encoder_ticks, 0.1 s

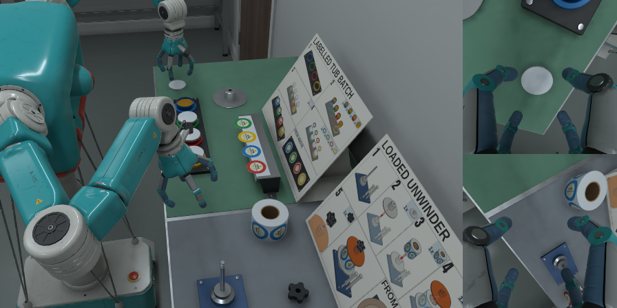R joints 41 81 -24 135 79 -96 131, 384 -349 157, 31 -6 -95, 29 -95 15, 93, tips 0 -53 123, 53 0 123, 0 53 123, -53 0 123. L joints 108 73 -121 119 -80 56 -57, 399 310 70, -1 0 -100, -40 -92 0, 76, tips 0 45 123, 45 0 123, 0 -45 123, -44 0 123. Torso joints 390. Base. Camera 332 -1064 883, 14 74 -66, 98 -18 2
2517,2968,1779,3585,2946,954,3541,93,0,-53,123,53,0,123,0,53,123,-53,0,123,3282,2883,674,3399,1140,2689,1397,76,0,45,123,45,0,123,0,-45,123,-44,0,123,390,0,0,2048

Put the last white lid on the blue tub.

2517,2968,1779,3585,2946,954,3541,93,0,-53,123,54,0,123,0,53,123,-54,0,123,3280,2883,673,3400,1136,2687,1400,72,0,41,123,41,0,123,0,-41,123,-40,0,123,390,0,0,2048
